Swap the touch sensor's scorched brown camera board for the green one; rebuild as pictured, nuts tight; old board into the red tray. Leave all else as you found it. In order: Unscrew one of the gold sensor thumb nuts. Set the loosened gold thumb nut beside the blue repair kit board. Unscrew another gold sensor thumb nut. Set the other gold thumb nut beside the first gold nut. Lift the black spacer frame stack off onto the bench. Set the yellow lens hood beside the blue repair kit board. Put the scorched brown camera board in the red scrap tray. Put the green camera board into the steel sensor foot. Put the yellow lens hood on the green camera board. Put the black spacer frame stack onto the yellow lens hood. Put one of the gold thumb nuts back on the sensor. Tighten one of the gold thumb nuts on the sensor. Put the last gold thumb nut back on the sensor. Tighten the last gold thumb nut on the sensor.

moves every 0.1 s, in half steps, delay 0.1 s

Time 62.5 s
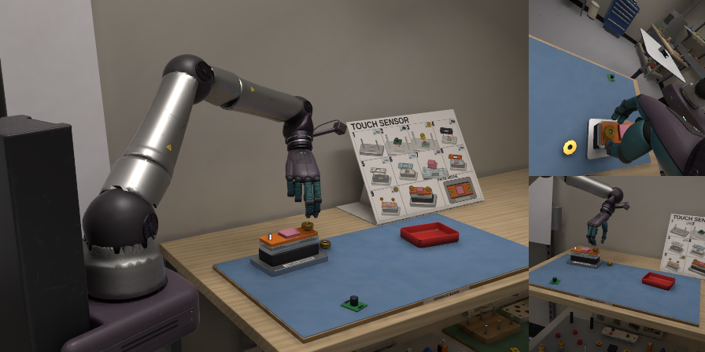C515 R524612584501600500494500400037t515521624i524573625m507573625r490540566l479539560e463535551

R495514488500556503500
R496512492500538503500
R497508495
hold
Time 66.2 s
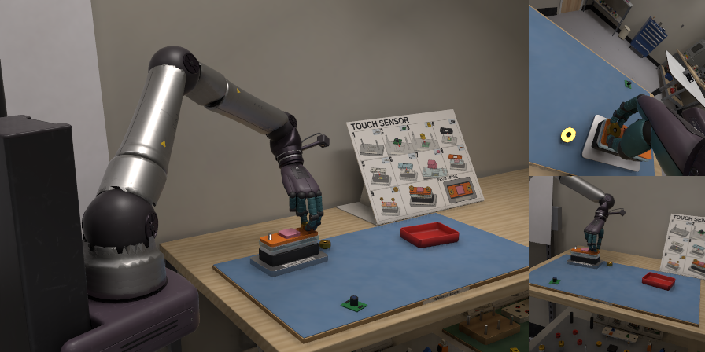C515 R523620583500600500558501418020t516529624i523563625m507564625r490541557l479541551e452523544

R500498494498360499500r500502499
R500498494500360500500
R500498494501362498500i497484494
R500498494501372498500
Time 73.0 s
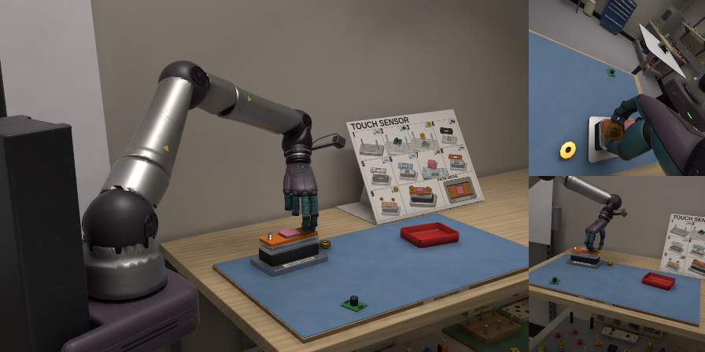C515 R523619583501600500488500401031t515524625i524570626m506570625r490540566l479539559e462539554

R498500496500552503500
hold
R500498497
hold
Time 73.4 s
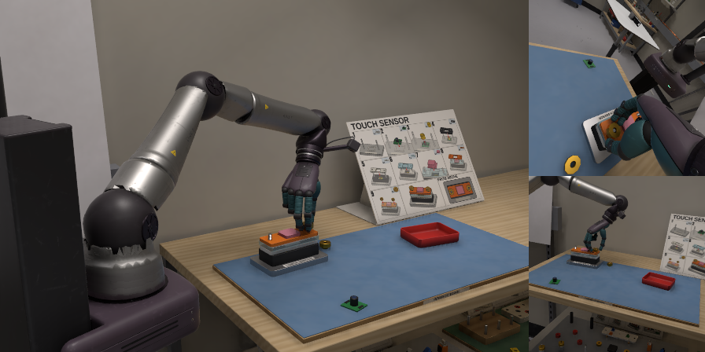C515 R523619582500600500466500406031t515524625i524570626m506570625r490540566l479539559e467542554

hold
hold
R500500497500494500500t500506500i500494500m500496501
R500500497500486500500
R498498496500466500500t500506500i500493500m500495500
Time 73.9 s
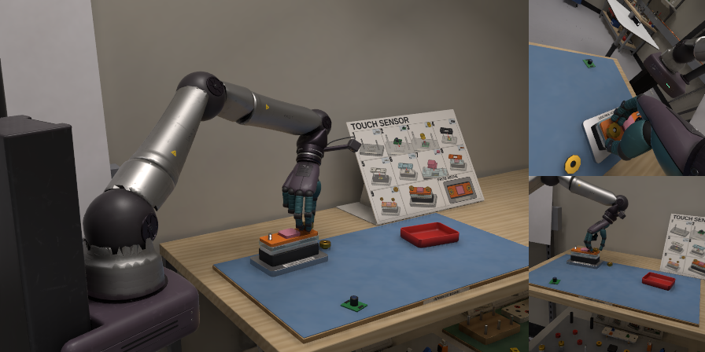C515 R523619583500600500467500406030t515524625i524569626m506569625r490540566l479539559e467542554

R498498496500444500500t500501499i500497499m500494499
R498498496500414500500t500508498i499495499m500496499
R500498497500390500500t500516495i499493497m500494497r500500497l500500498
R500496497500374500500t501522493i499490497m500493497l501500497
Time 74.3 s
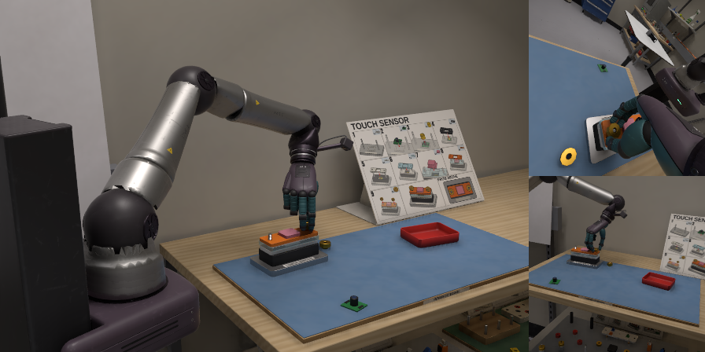C515 R523620582500600500495500400022t516527625i524564626m506564625r490540566l479539559e461538553

R500496497500368500500r500500497
R498496496500368497500m500492497r500500497l501501497e445416435
R498496496500368497500i498490497r500500497
R500496497501368498500l500500498
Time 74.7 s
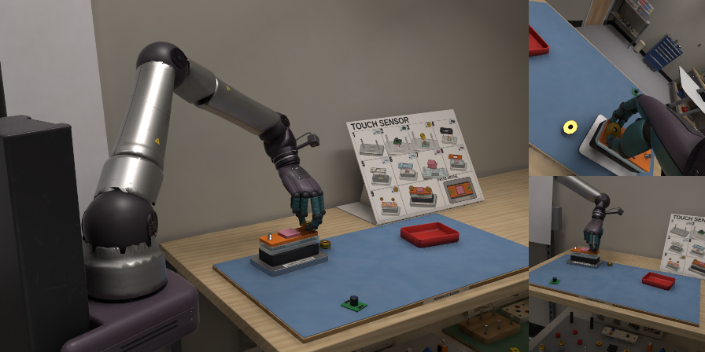C515 R523620582499600500565500424019t516529624i524563625m506564625r490540562l479539556e449525546

R501496496501366498500r500500497l500500498
R500496494501366498500
R500496494501370498500
R500496494501388498500r500501498l500501498
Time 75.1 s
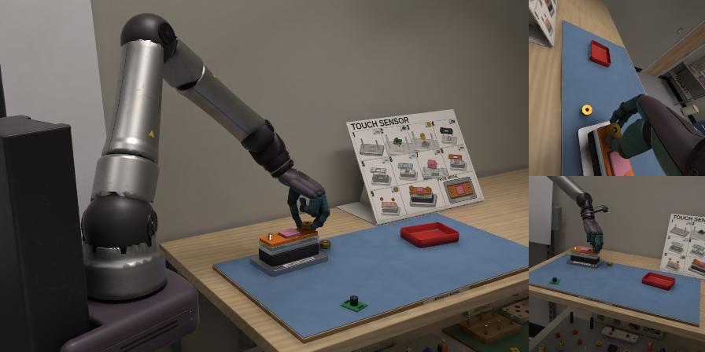C515 R523620582500600499600500493019t516529624i524563625m506564625r490540559l479540553e447512532

R500496494503406500500
R500498494502420501500
R501498496502426501500t500519494r499501499l500501499e590486424
R501498496500432500500
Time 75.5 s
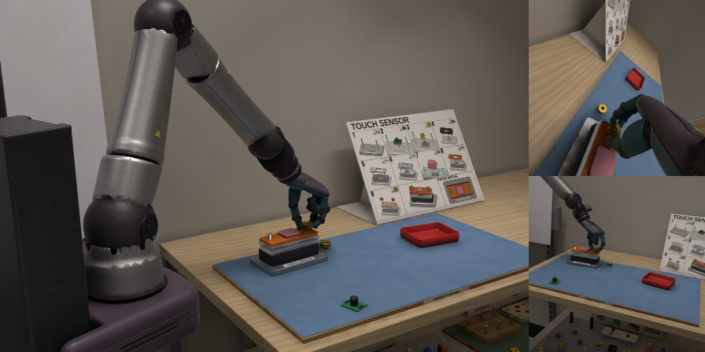C515 R523620582500600499586501552019t516530624i524564625m506564625r490541557l478541552e458506519

R501498496501438498500
R501498496503440500500r500502499e610514410
R501498496502440501500
R501498496500430503500e625544398
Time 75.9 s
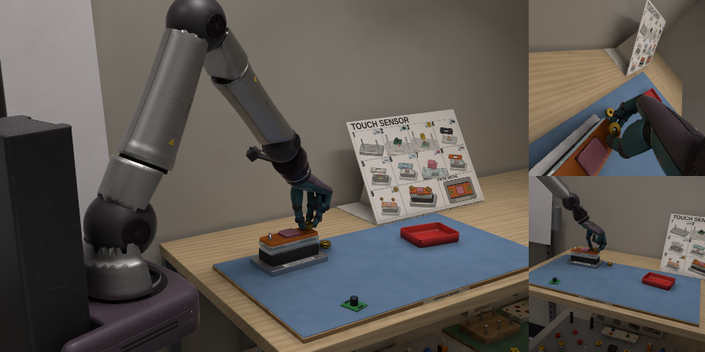C515 R523620582501600499556500583019t516530624i524564625m506564625r490542556l478542551e478507502

R501498496500422503500
R501496496502412504500
R503496497503398503500
R503496497503384503500e636638429
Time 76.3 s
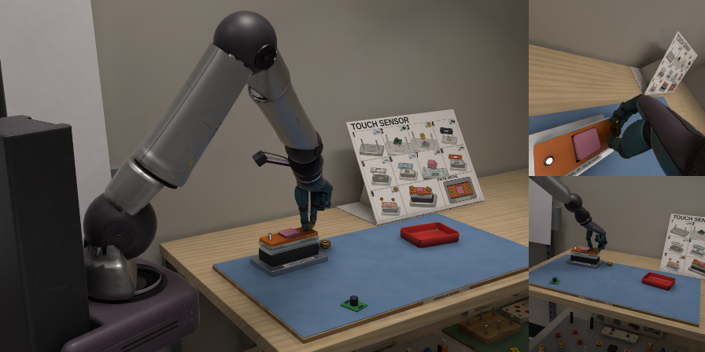C515 R523620582501600498519502598019t515530624i524564625m506565625r490543556l478542551e495515489

R503494497503374503500
R503496497503370503500
R503496497502368501500
R501496498500368503500
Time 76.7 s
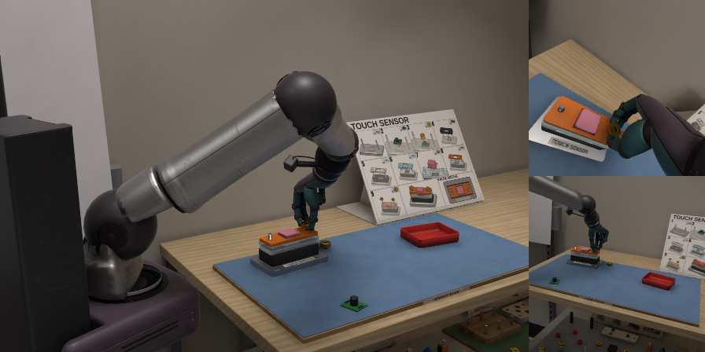C515 R523620582501600500449501586019t515530624i524564625m506565625r490543556l478542551e516538481

R501496498499368502500
R501496498499368502500
R500496497498368499500
R500496497498372499500
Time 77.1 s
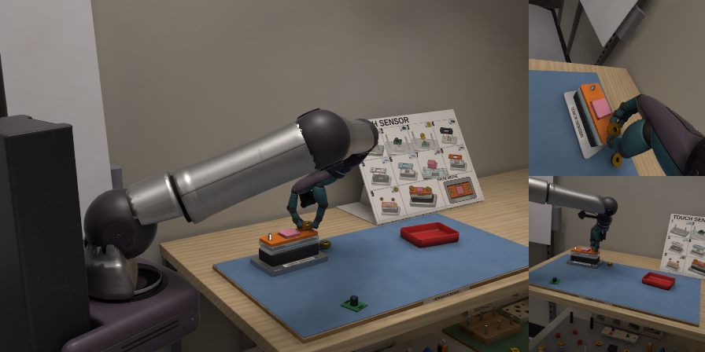C515 R523620582500600501403500525019t515530624i524564625m506565625r490543556l478542551e521553497

R500496497498390499500e474528606
R498496499497414500500
R500496497497448500500t501517495
Rt501515496i498491497m500493497
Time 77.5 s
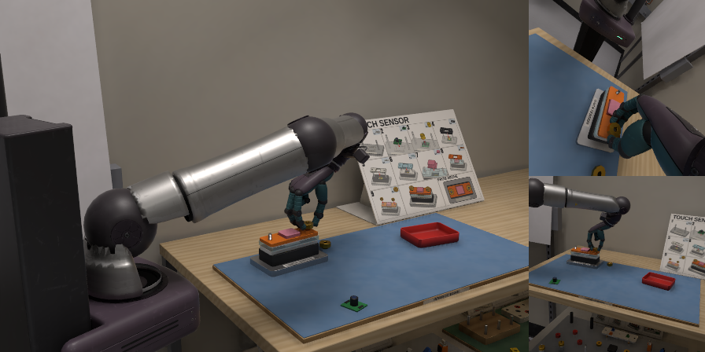C515 R523619582500600500411500455019t515530624i524564625m506565625r490543556l478542551e517559517

Rt502517495i498490497m500492497
Rt502519494i498489497m500491497
hold
hold
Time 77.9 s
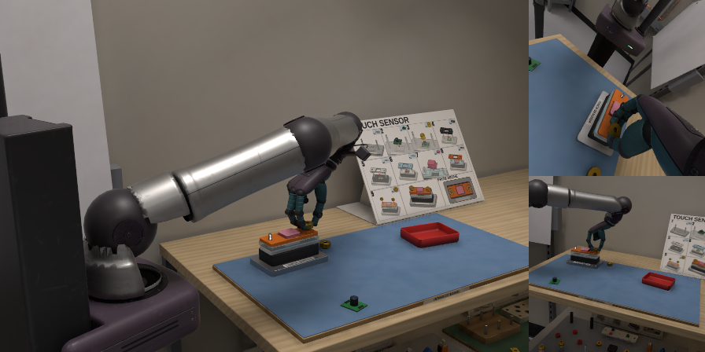C515 R523619582500600499414499449019t515529624i524563626m506565625r490543556l478542551e517559517

R500498497500500500500m500491496
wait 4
R500498497
hold
hold
R500498497501510498500t502517495i498491497m500493497
R500496497501524498500t501507498i499496499m500497499
R500496497501550498500t500499500i500501500m500501500
R500496497500574500500t501497500i500503500m500502500
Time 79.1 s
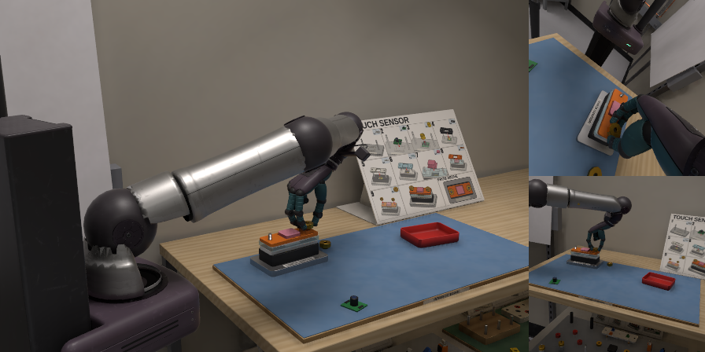C515 R523619582500600500410500456020t514529624i524564626m506565625r490543556l478542551e518558515

R500496497502598501500t501495500i500504500m500504500
R500498497502616501500t501495500i500506500m500504500r500498504l500499503e523472392
R500498497502626501500t500497500r500499504
R497498497502630501500i500502500r500498507l501498506
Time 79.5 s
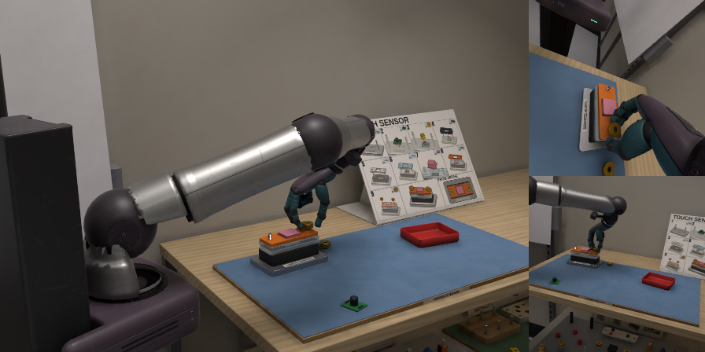C515 R524619582501600499401501513031t515524624i524570626m506570626r490542558l478541552e521553498

R497496497502630501500m501500500l500499504
R496498499502630501500r500500504l500500503
R497498497503630500500r500500502l500500502
R496498499503630500500r500500502
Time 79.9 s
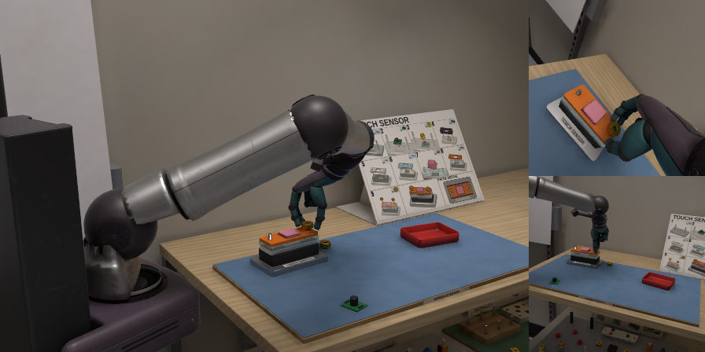C515 R523619582500600499438501578032t515523624i524571626m507570626r490541563l478540557e516539482

R496500499503632500500
R496500499501628498500r500500502l501500501
R497500497501610498500i500499500
R498496499503590497500
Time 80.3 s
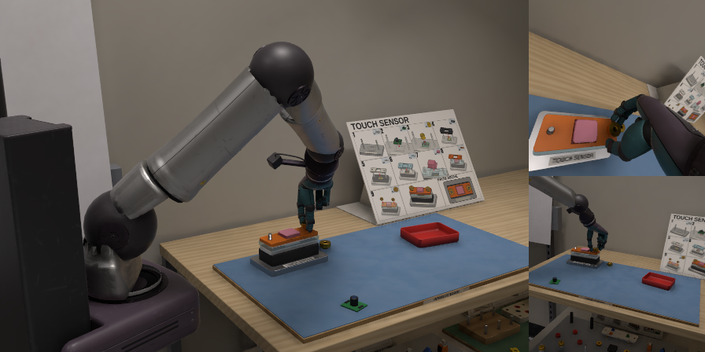C515 R523620582499600498509502600032t515523624i524570626m507570626r490541566l479540559e496516488

R500494497503576497500l500499501e381434588
R500494500503570497500r500499500
R498494499501566498500e384466591
R497494500501562498500
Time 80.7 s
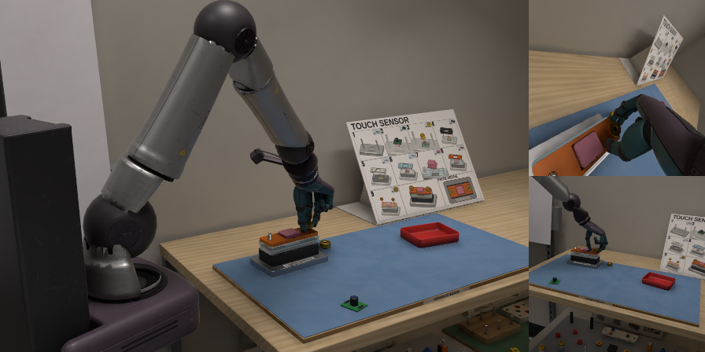C515 R523620582499600499553501585031t515523624i524570626m507570626r490540566l479539560e477507504

R498494499501562498500e394490583
R498494499501562498500
R500496500498572499500e403508581
R500496500498584499500
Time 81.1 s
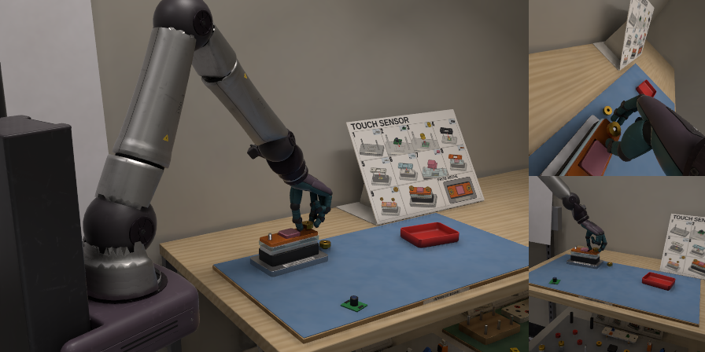C515 R523620582499600500577501564031t515523624i524570626m507570626r490540566l479539560e464505514

R500496500500598497500
R500496500498612496500e425542586
R500496500498622496500
R500498500498628499500
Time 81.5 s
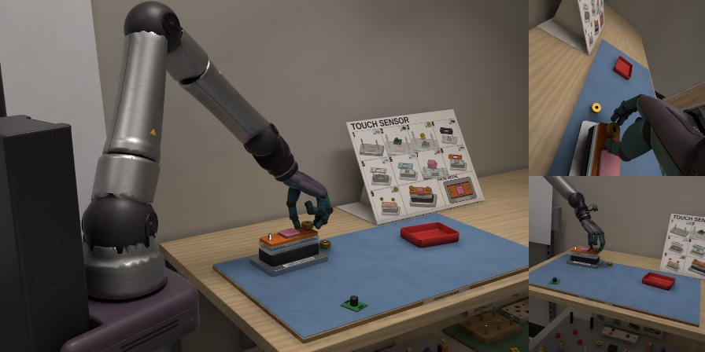C515 R523619582499600500600501505031t515523624i524570626m507570626r490540566l479539560e447512531

R498500499498630499500
R497500500497630500500
R496500499497630500500
R498500499499630502500
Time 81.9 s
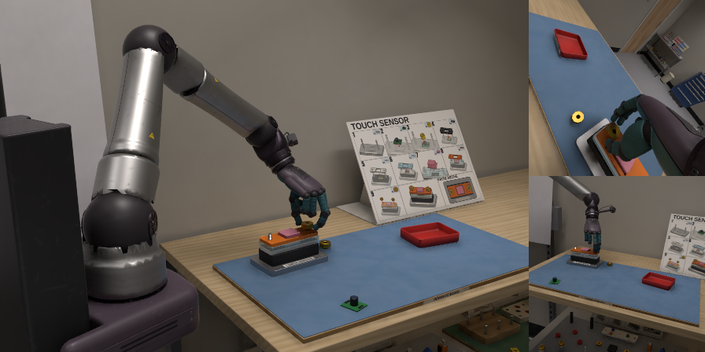C515 R523619582501600500575500434031t515523624i524570626m507570626r490540566l479539560e447524545

R497502497499628502500
R500502497500628503500
R498502499500622503500
R500500497500602503500
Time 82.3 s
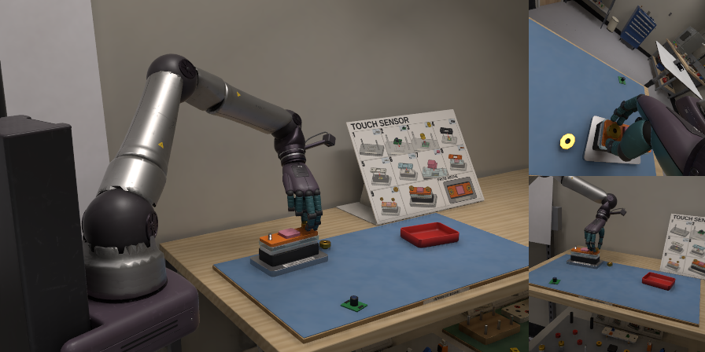C515 R523619582501600500518500402031t515523624i524570626m507570626r490540566l479539560e455535553

R498500496500576503500
R498498496500542503500
hold
hold
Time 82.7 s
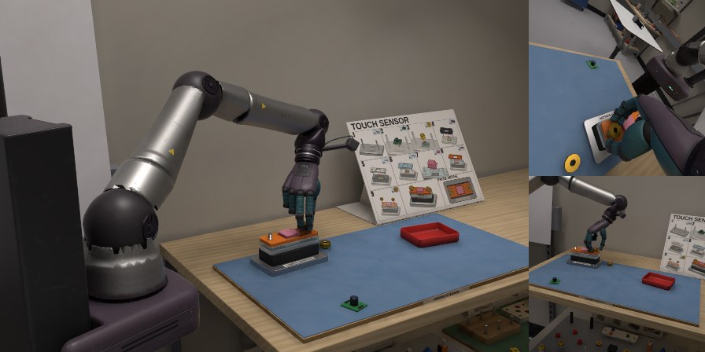C515 R523619582501600500468500405031t515523624i524570626m507570626r490540566l479539560e465542554

hold
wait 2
R500500497500502500500
hold
R501500496
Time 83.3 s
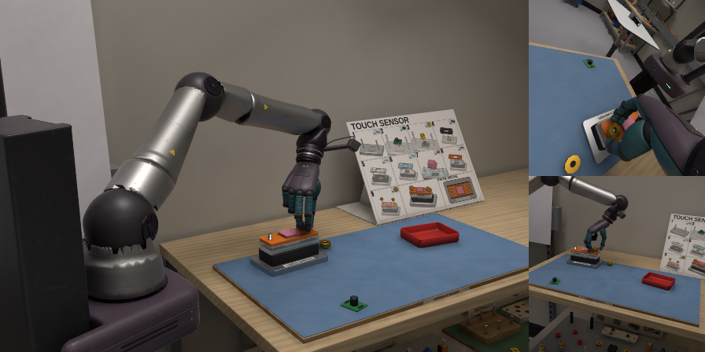C515 R523619582500600500466500406031t515523624i524570626m507570626r490540566l479539560e466542554

hold
hold
hold
R500498497500494500500t500503500i500495500m500496500
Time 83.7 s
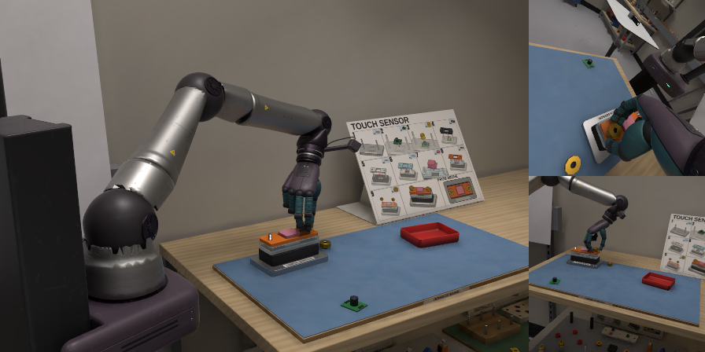C515 R523619582500600500466500406031t515523624i524570626m507570626r490540566l479539560e466542554

R500498497500484500500t500505500i500493500m500494500
R498498499500466500500
R498498499500444500500t500504500i500495499m500494499
R498498499500414500500t500504499m499497499
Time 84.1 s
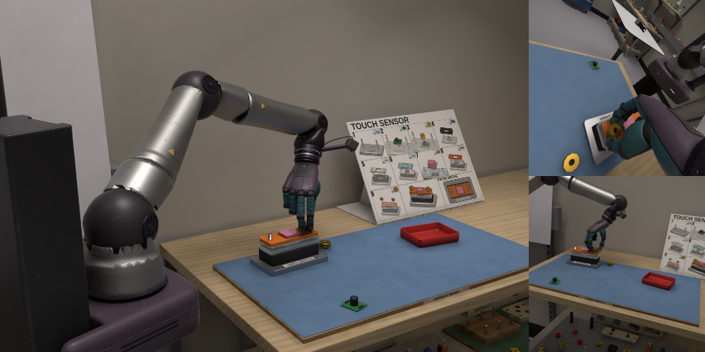C515 R523619582500600500478500403023t515527624i524564626m507566626r490540566l479539560e465541554

R498498499500390500500t500511497i499493498m499495498r500500498l501501498
R498498499500374500500t501519494i498490497m499492496r500500497e424424463
R497498497500368500500t501519494l501500497
R498498496500366500500t500520494i498489496m500490496r500500497l501500497
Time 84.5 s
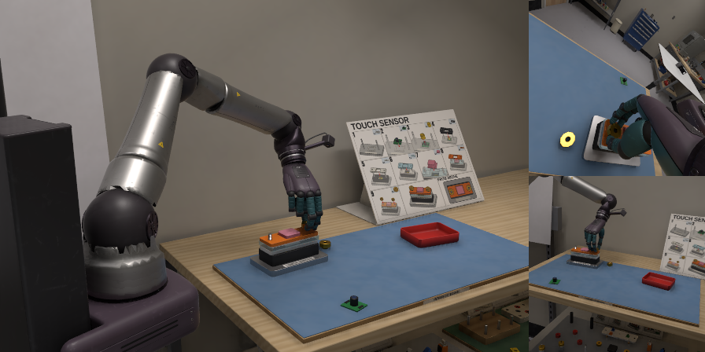C515 R523619583500600500549500413020t516528624i524563626m506564625r490540564l479539558e451529549

R497496495500366500500m500491497r500500497
R497496495501366498500r500500497l500500498
R497496495501366498500i498490497r500500497l500500498
R498498493501368498500
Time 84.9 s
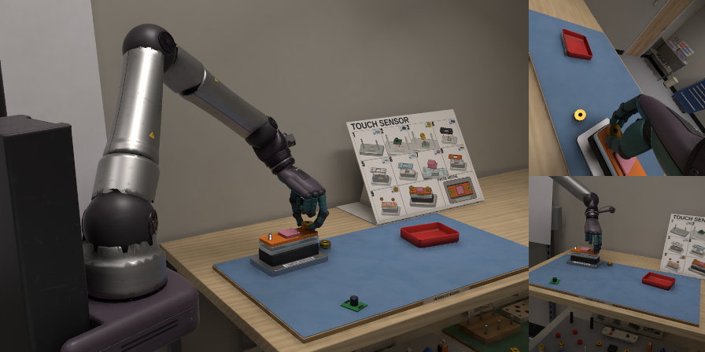C515 R523619583499600500593501464020t516528624i524562625m506563625r490540561l479539555e445518540

R498498493501370498500r500501497l500501498
R498498493501388498500
R499498492501406498500
R499498492501420498500t498519494r499501498l500501498
